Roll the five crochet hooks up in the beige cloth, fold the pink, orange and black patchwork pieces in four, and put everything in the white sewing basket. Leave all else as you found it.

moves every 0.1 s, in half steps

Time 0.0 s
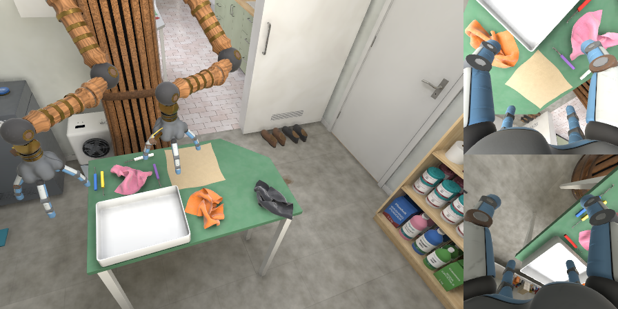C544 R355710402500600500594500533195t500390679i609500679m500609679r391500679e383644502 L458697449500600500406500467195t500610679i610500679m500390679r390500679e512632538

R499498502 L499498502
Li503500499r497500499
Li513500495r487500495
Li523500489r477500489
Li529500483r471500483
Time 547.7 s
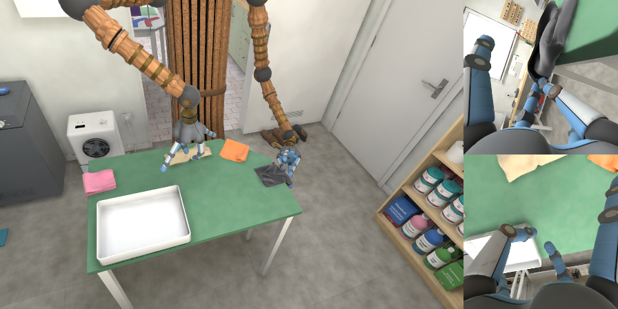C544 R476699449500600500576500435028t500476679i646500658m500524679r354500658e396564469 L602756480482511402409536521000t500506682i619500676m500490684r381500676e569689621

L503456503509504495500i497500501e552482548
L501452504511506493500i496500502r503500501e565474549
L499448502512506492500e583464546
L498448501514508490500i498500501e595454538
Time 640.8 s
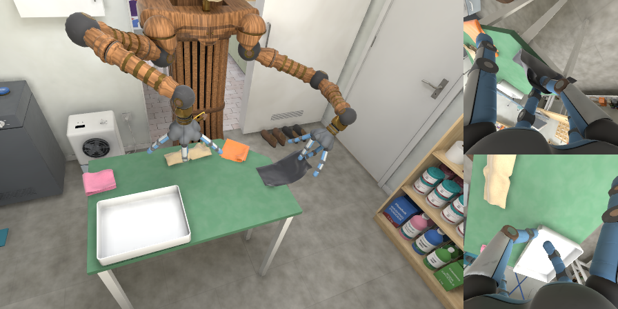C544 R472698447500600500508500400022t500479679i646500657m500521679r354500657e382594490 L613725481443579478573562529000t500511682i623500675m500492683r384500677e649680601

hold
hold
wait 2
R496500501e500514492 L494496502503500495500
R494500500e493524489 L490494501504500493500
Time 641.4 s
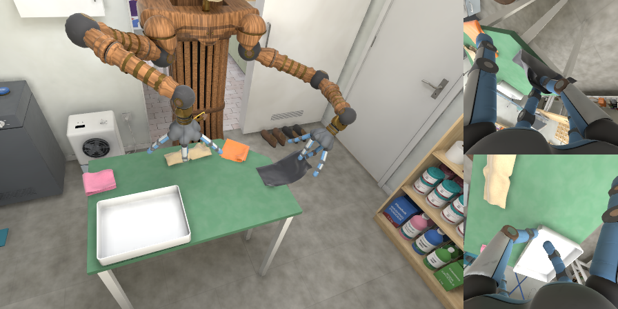C544 R472698447500600500508500400022t500479679i646500657m500521679r354500657e381595489 L613725481444580479575560529000t500511682i623500675m500492683r384500677e649680600

R489500499e489528489 L481490499505500486500
R487498499e487528489 L475486499507500479500
R485498498e487528491 L472484497510500475500
R485500498e489530490 L470484498510500475500
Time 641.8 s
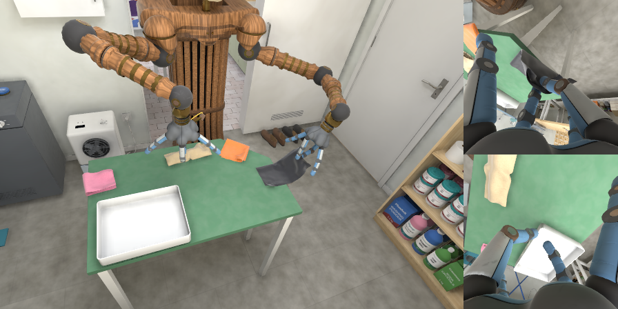C544 R469698446500600500508500400022t500479679i646500657m500521679r354500657e377600488 L608723480457589483583546533000t500511682i623500675m500492683r384500677e650671596

R486498495e488526493 L470484498510500475500
R487498497e488528493 L470484498510500475500
R485500498e488530493 L470484498510500475500
R485500498e488530493 L470486496510502475500
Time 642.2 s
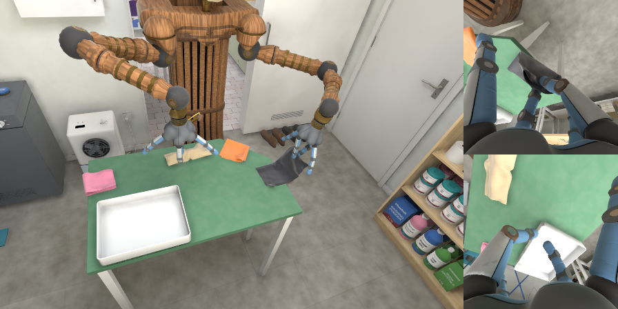C544 R466698445500600500508500400022t500479679i646500657m500521679r354500657e374605488 L603720479475596490590527535000t500511682i623500675m500492683r384500677e650659588

R485498498e490528492 L470490496510502475500
R487498497e490528492 L465494495510500475500
R487500497e490530492 L465498495510500475500
R485500498e492532492 L465500495510500475500
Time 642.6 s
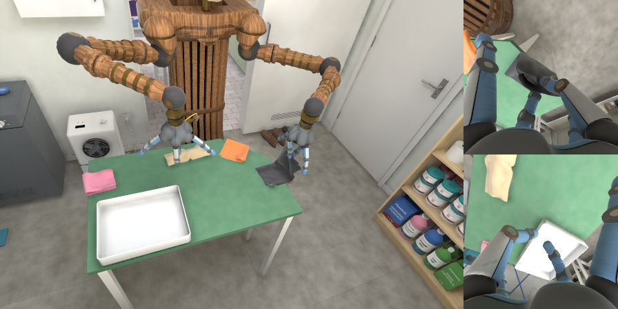C544 R464698444500600500508500400022t500479679i646500657m500521679r354500657e370610488 L597720478491600497593509536000t500510682i623500675m500492683r384500677e647649576

R485498498e490530494 L465500495510500475500
R485498498e489526497 L463502493510500475500
R485500498e495522495 L463504493510500475500
R487498497e498510499 L465504493510500475500
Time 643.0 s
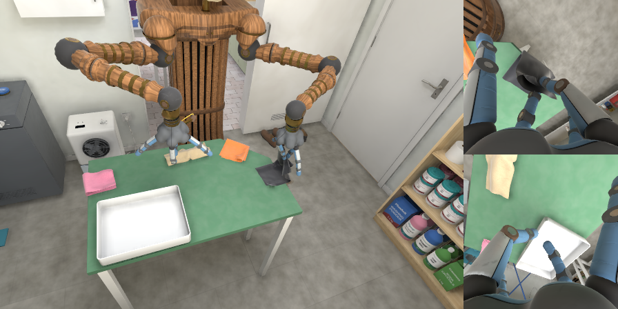C544 R460698443500600500508500400022t500479679i646500657m500521679r354500657e367616488 L589721477513599505592486536000t500510681i623500675m500492683r384500677e640641561

R487498497 L467508492510500475500
R485498498 L465514493510500475500
R485498498 L465520493510500475500
R485498498 L465524493510500475500
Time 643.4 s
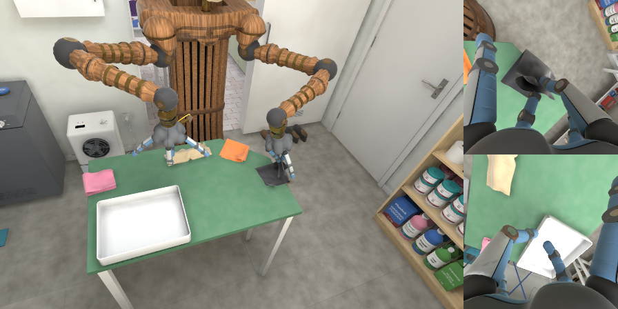C544 R458698442500600500508500400022t500479679i646500657m500521679r354500657e364616489 L584724475529595512588468535000t500510681i623500675m500492683r384500677e629638546

R485498498 L467524492510500475500e438498430
R485498498 L467524492510502477500e429486430
R487498497 L467526492509502479500e426480435
R487498497 L469526494507500479500e431496442
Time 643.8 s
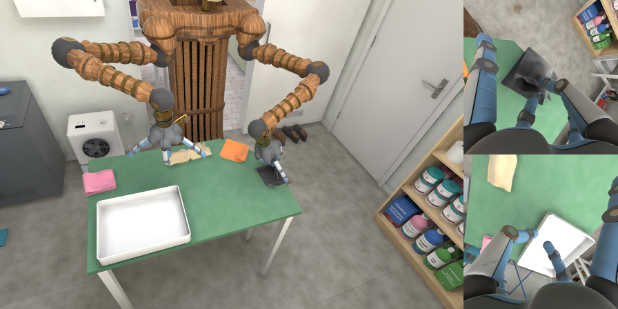C544 R454698441500600500508500400022t500479679i646500657m500521679r354500657e362616490 L577729473546587519581451531000t500510681i623500675m500492683r384500677e614635531

R487498497 L474528495504500484500e441514452
R489498499 L476532496503500489500e452524461
R491496498 L481532497504500491500e451514464
R491496498 L482528496504500491500e447498467
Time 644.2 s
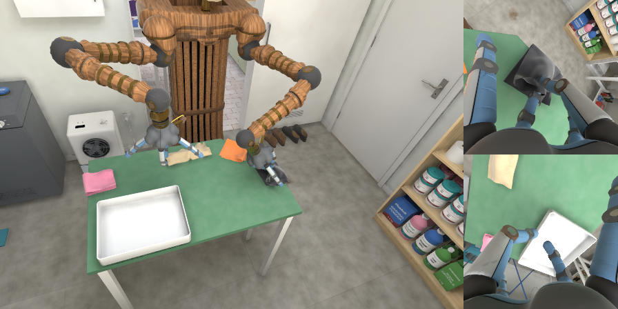C544 R451698440500600500508500400022t500479679i646500657m500521679r354500657e361616492 L571737471555580522575440529000t500510681i623500675m500492683r384500677e603638522

R492498500 L485518498e460498476
R494498502 L489510499501502498500
L498504501499500498500
hold
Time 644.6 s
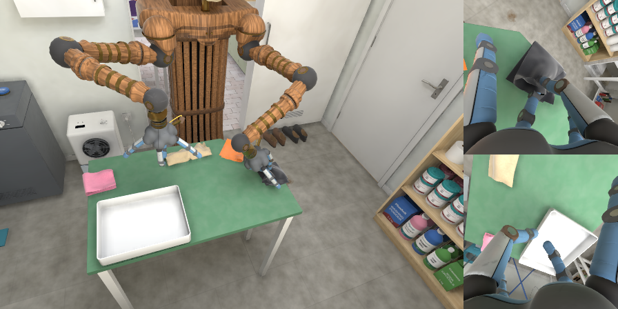C544 R450698439500600500508500400022t500479679i646500657m500521679r354500657e360617492 L569739471557579523573438529000t500510681i623500675m500492683r384500677e598637519

hold
hold
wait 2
R503498503
R503498505 L503500503
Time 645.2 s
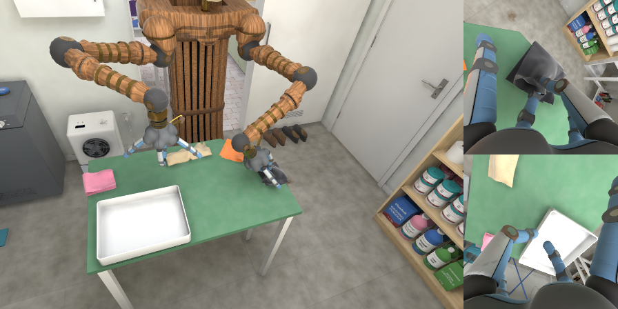C544 R450698439500600500508500400022t500479679i646500657m500521679r354500657e360617492 L569739471557579523573438529000t500510681i623500675m500492683r384500677e598637519

hold
hold
hold
L501500504
L499504504501500498500
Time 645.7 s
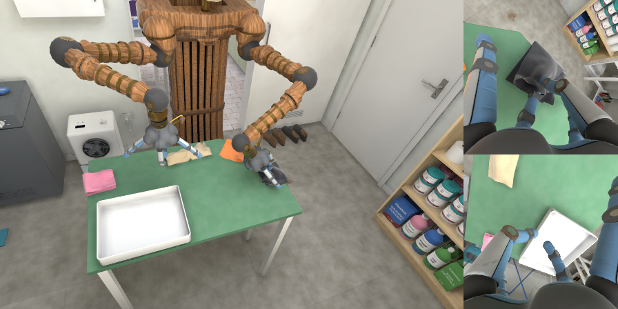C544 R450698440500600500508500400022t500479679i646500657m500521679r354500657e360617492 L570739471557579523573438529000t500510681i623500675m500492683r384500677e598638519

L499510504501500496500
L497514505502500493500
L496514507502500493500
L494516508502502493500
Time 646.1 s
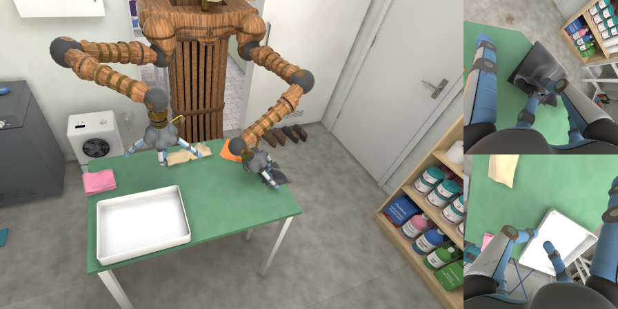C544 R450698439500600500508500400022t500479679i646500657m500521679r354500657e360617492 L569742471561576524570435528000t500510681i623500675m500492683r384500677e595640517

L496516507502502493500
L497516505502500493500
L499510504
L499506504501500498500
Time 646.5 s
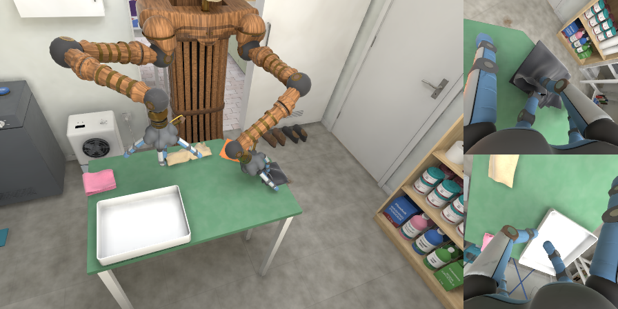C544 R450698439500600500508500400022t500479679i646500657m500521679r354500657e360616492 L568745472564572525568431526000t500510681i623500675m500492683r384500677e592643515

hold
hold
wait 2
Lt500481489i508500495m500528484r497500499
L501498502t500493493m500513491r486500492
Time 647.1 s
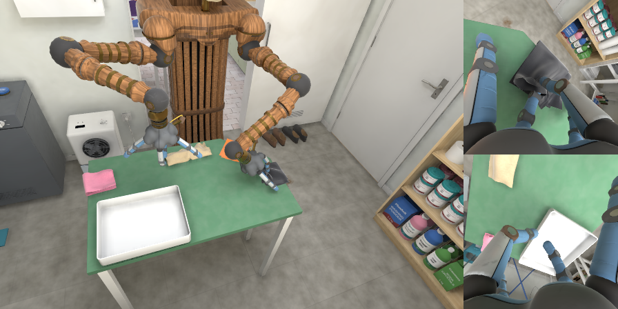C544 R450698440500600500508500400022t500479679i646500657m500521679r354500657e360616492 L568746472565572526567431526000t500510681i623500675m500492683r384500677e591644515

Lt500507497i516500489m500495495r483500490
Lt500512499i519500485m500488496r474500482
Lt500512499m500486495
Lt500507500m500488499r487500490
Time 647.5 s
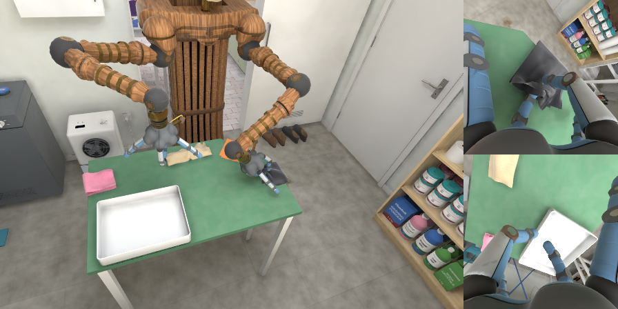C544 R450698440500600500508500400022t500479679i646500657m500521679r354500657e360616492 L568746472565572526567431526011t500518679i638500664m500487678r363500664e591644515

Lt500501500i508500493m500495501
Li503500497
Li505500496
Lm500499501
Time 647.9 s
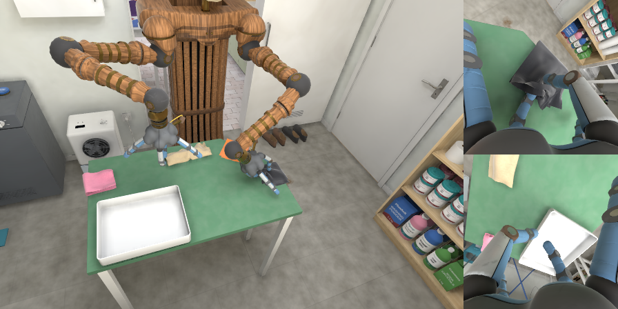C544 R450698440500600500508500400022t500479679i646500657m500521679r354500657e360616492 L568745472565572526567431526022t500521679i644500660m500480679r355500658e591644515

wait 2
L501498504
hold
L501496502
hold
L501496502
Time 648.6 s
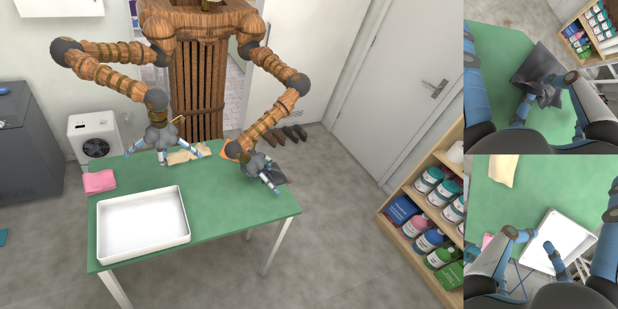C544 R450698439500600500508500400022t500479679i646500657m500521679r354500657e360617492 L568745472565572526567431526022t500521679i646500658m500479679r355500658e591643515

hold
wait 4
L499498502
L496496501
L489496499
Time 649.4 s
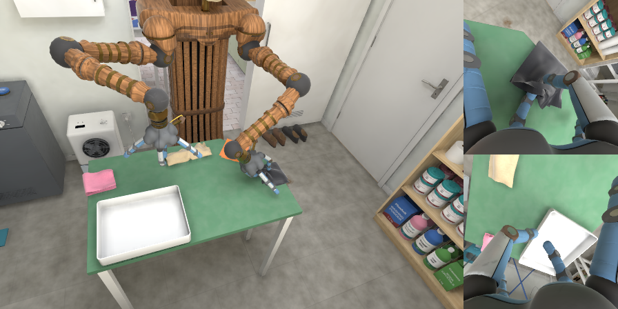C544 R450698440500600500508500400022t500479679i646500657m500521679r354500657e360616492 L567745472565572526567431526022t500521679i646500658m500479679r355500658e591643515

L484494496e481502491
L482494496e478502489
L482492496e481504491
L482490496499500502500e486502493
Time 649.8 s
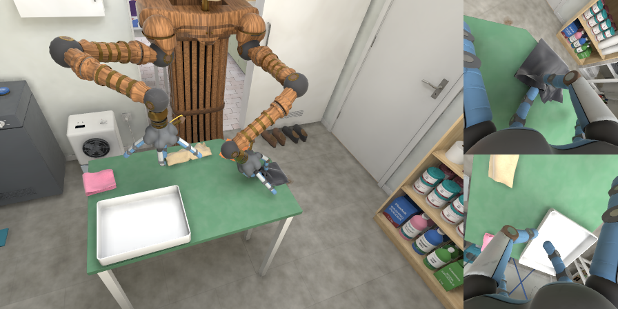C544 R450698439500600500508500400022t500479679i646500657m500521679r354500657e360616492 L564744471565572526567430526022t500521679i646500658m500479679r355500658e588643513

L482486496497500505500e491496496
L484478496496500507500
L487470497496500509500
L494466500495500514500
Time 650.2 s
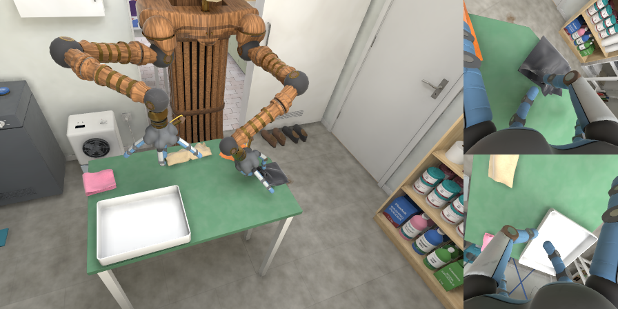C544 R450698439500600500508500400022t500479679i646500657m500521679r354500657e360616492 L560739469561576524570434527022t500521679i646500658m500479679r355500658e588640514

L501462502494500516500
L505458505493500519500
L510456506491500521500e550468532
L512456505492498523500e551468536
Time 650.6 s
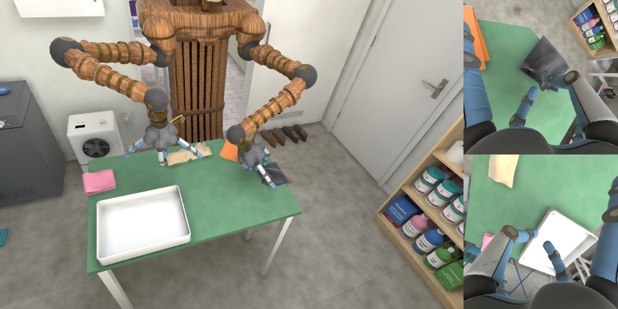C544 R450698439500600500508500400022t500479679i646500657m500521679r354500657e360616492 L560731469550584519579446530022t500521679i646500658m500479679r355500658e598633520

L510458506493498521500
L507470504496500516500
L505482503496500509500
L503492503
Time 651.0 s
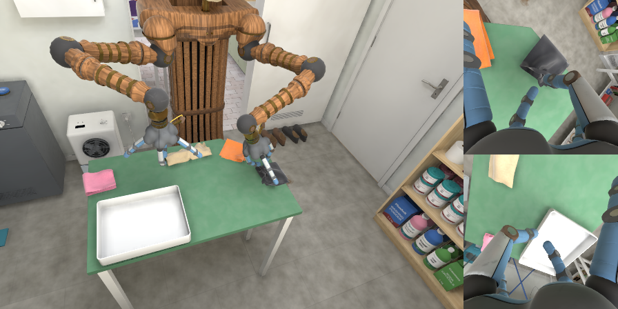C544 R450698440500600500508500400022t500479679i646500657m500521679r354500657e360617492 L561725470540590515584457533022t500521679i646500658m500479679r355500658e606629526

hold
hold
hold
hold
hold
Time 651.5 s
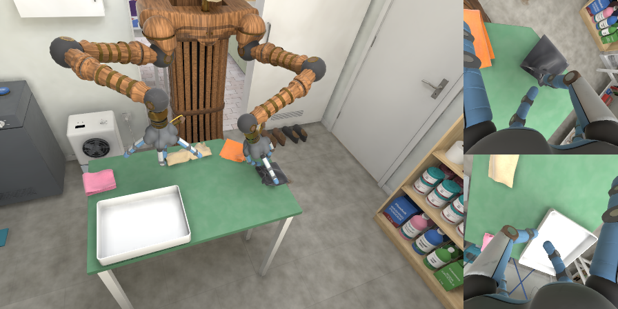C544 R450698440500600500508500400022t500479679i646500657m500521679r354500657e360617492 L561725470540590516584457533022t500521679i646500658m500479679r355500658e607629526

L505498505499500504500t500506500m500495500
L512498507496500509500t500511500m500489500
L523498510495500518500t500511500m500489500
L532496512492500523500
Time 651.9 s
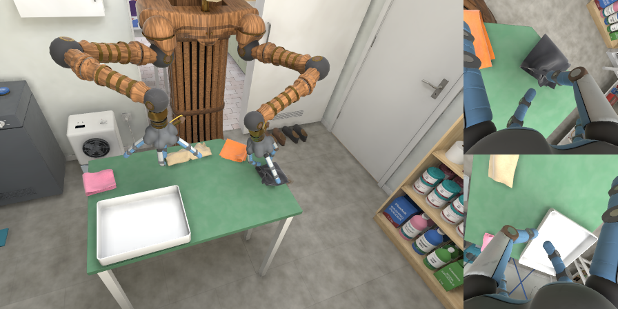C544 R450698439500600500508500400022t500479679i646500657m500521679r354500657e360617492 L563725470533593514587464534039t500530679i646500658m500471679r355500658e612630531

L539496512489500528500
L539496514487500530500e573514571
L540498516489500530500
R501498502 L537496515489500530500
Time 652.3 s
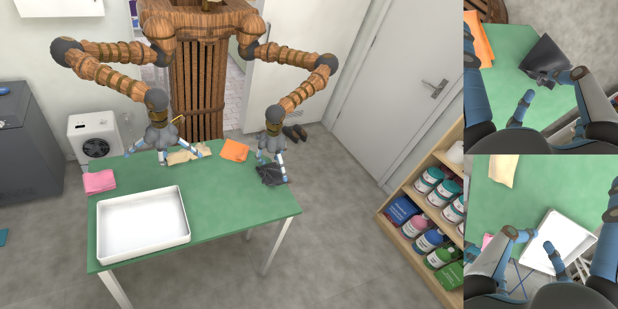C544 R450698440500600500508500400022t500479679i646500657m500521679r354500657e360617492 L571724473510599505593489536046t500533679i646500658m500467679r355500658e628632546

L537498515489498530500
L539498514489498530500
L539500514487500528500
L539502514487500528500e544546577
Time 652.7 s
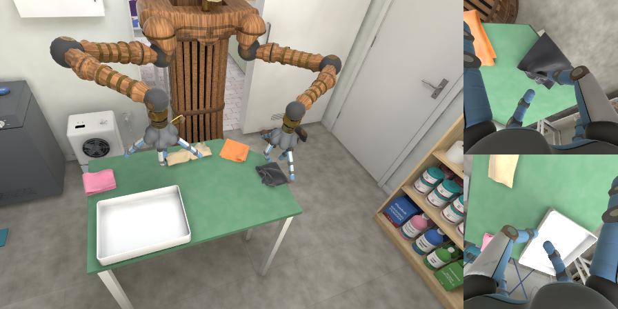C544 R450698439500600500508500400022t500479679i646500657m500521679r354500657e360617492 L578724475491600497593510536046t500533679i646500658m500467679r355500658e641641564

L537508515489500530500
L535518513489500530500
L533526514487500530500
L533532514487500528500
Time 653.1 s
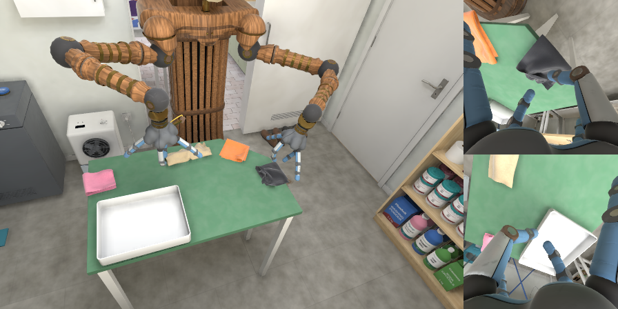C544 R451698439500600500508500400022t500479679i646500657m500521679r354500657e360617492 L586728478466593487587536534046t500533679i646500658m500467679r355500658e648655581

L531534514489498528500e510578561
L530534513489498530500e503580557
L530534513489500530500e498580552
L530534513489500528500
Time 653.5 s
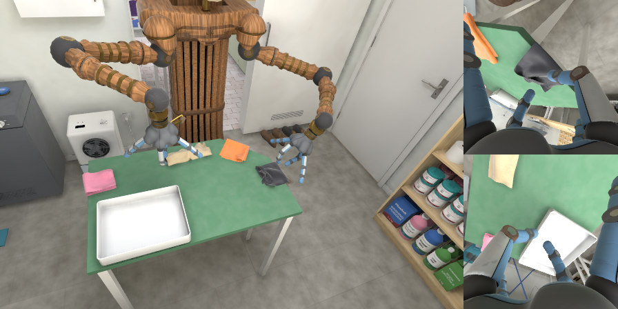C544 R451698440500600500508500400022t500479679i646500657m500521679r354500657e360617492 L591735480449584481578554531046t500533679i646500658m500467679r355500658e650672595

L528534513489500528500
L524532512489500528500
L517532508490500523500
L507532504493498521500
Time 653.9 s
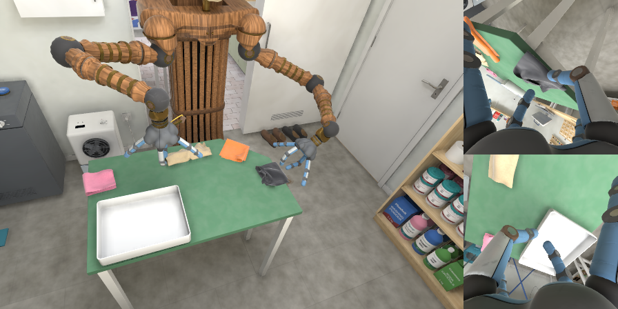C544 R451698440500600500508500400022t500479679i646500657m500521679r354500657e360617492 L596743482432569474564573525046t500533679i646500658m500467679r355500658e646689604

L497532503494498516500e483546505
L490528501495500514500
L489526497495500512500
L487524497495500512500
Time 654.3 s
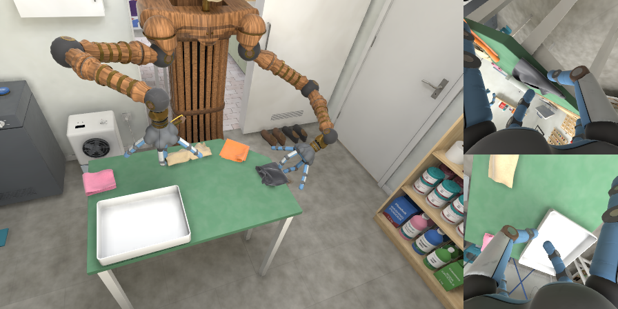C544 R451698440500600500508500400022t500479679i646500657m500521679r354500657e360617492 L594749481425560471556580522046t500533679i646500658m500467679r355500658e642699606

L487520497
L487514497499500502500
L485512498
L485510498
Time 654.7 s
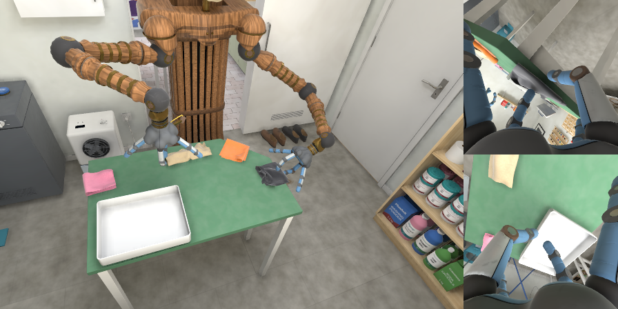C544 R451698440500600500508500400022t500479679i646500657m500521679r354500657e360617492 L591752480424558470554582521046t500533679i646500658m500467679r355500658e640704605

L489506497
L493502498
L496500501
hold
hold
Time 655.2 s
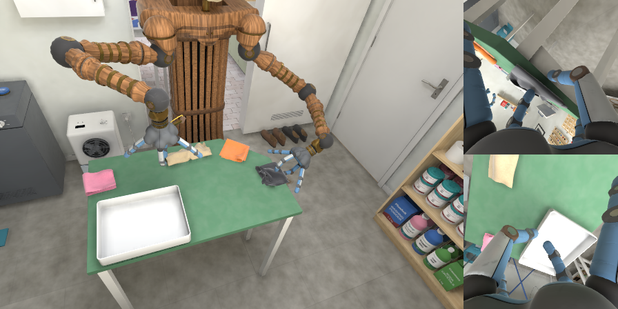C544 R451698440500600500508500400022t500479679i646500657m500521679r354500657e360617492 L590753479424558470554582521046t500533679i646500658m500467679r355500658e639705605

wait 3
L498498501
hold
hold
L499498502
hold
hold
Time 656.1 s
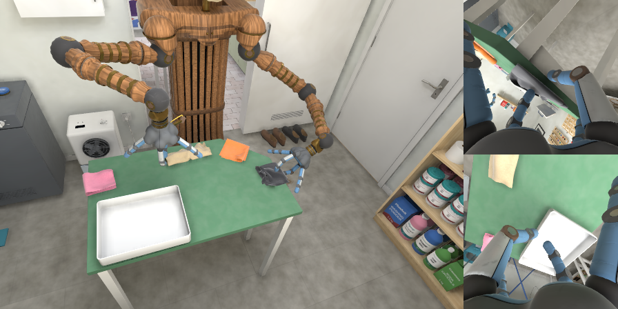C544 R451698440500600500508500400022t500479679i646500657m500521679r354500657e360617492 L590753479424558470554582521046t500533679i646500658m500467679r355500658e639705605

L499502502
L498508501e498500492
L498510501e498500492
L501508502e498502494
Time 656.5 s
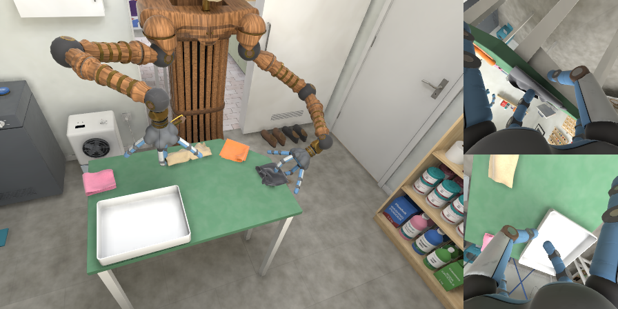C544 R451698440500600500508500400022t500479679i646500657m500521679r354500657e360617492 L590755479424558470554582521046t500533679i646500658m500467679r355500658e639705604

L501506502e498504494
L501504502e498502494
L499502502
L499502502
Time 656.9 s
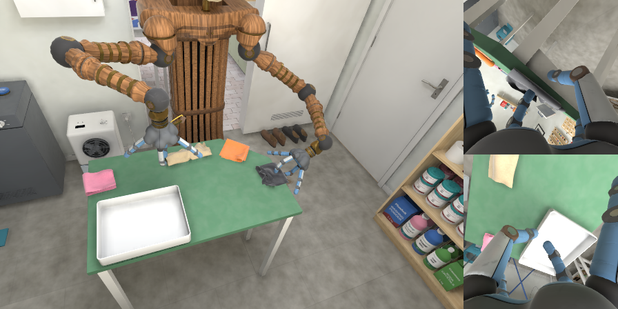C544 R451698440500600500508500400022t500479679i646500657m500521679r354500657e360617492 L590756479424558470554582521046t500533679i646500658m500467679r355500658e639705604

hold
hold
L501498502
L505498503
L507498504
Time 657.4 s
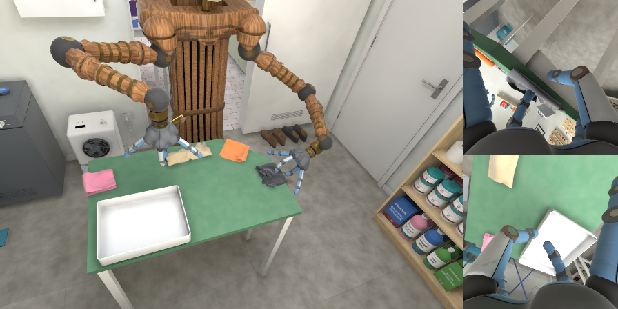C544 R451698440500600500508500400022t500479679i646500657m500521679r354500657e360617492 L590756480424558470554582521046t500533679i646500658m500467679r355500658e639705605

L507498504m501501499
L507498504
L508498506
L508498506
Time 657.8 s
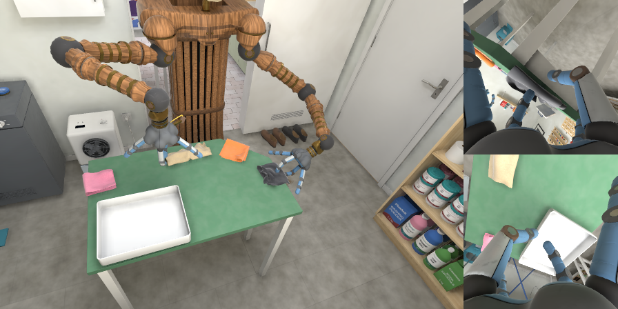C544 R451698440500600500508500400022t500479679i646500657m500521679r354500657e360617492 L592756480424558470554582521046t500533679i646500658m500467679r355500658e639705605

L507498504m500501500
L507500502
L507498502
L505496503m499500500
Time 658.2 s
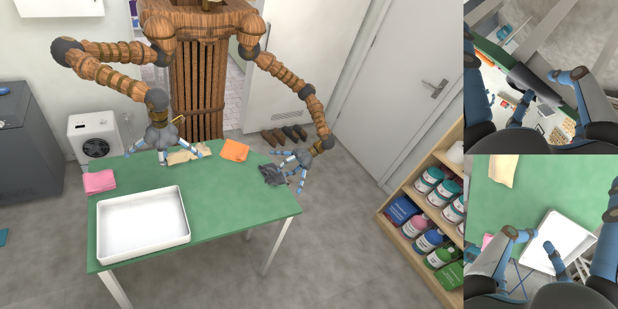C544 R451698440500600500508500400022t500479679i646500657m500521679r354500657e360617492 L594756481424558470554582521046t500533679i646500658m501467679r355500658e639705606

L503492503
L501488504
L501488502
L499492502
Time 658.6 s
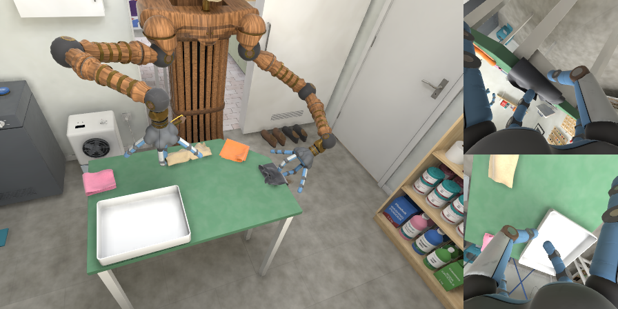C544 R451698440500600500508500400022t500479679i646500657m500521679r354500657e360617492 L595754481424558470554582521046t500533679i646500658m500467679r355500658e639704606

L499496502
hold
hold
L501500502499500504500
L501502504496500509500e493512498
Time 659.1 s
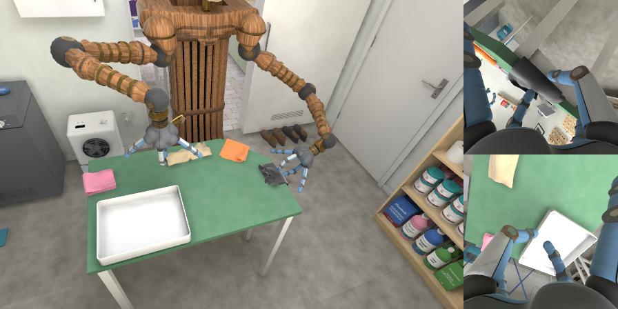C544 R451698440500600500508500400022t500479679i646500657m500521679r354500657e360617492 L595754481423557470553582521046t500533679i646500658m500467679r355500658e639705606

L503504503494500516500
L505506505491500521500
L505508505490500523500
L505506505490500525500
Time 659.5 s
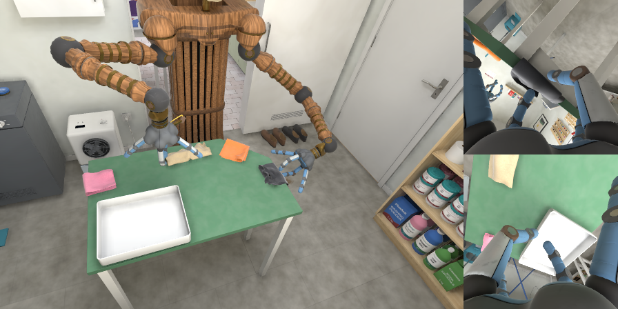C544 R451698440500600500508500400022t500479679i646500657m500521679r354500657e360617492 L596755482416543467540590516046t500533679i646500658m500467679r355500658e635712607

L503506503490500525500
L501506502490500525500e472534487
L496506501490500525500
L494504502490500525500
